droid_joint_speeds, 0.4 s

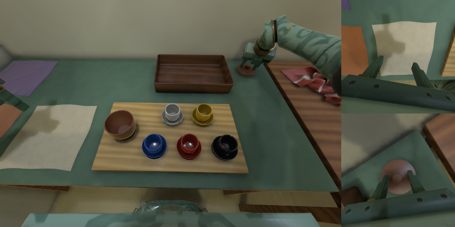R joints 100 31 -99 41 -117 71 -165, 749 -384 31, 37 -14 -92, -34 -94 0, 48. L joints 103 86 -78 111 137 -124 53, 425 456 143, 1 0 -100, -27 -96 0, 73. Torso joints 216. Base. Head 0 56. Camera 192 0 437, 56 0 -83, 0 -100 0

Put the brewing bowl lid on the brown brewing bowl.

[0.00, -0.01, 0.00, -0.02, 0.01, 0.01, -0.01, 0.66, 0.00, 0.00, 0.00, 0.00, 0.00, 0.00, 0.00, 0.34, 0.000, 0.000, 0.000, 0.000, 0.00, 0.00]
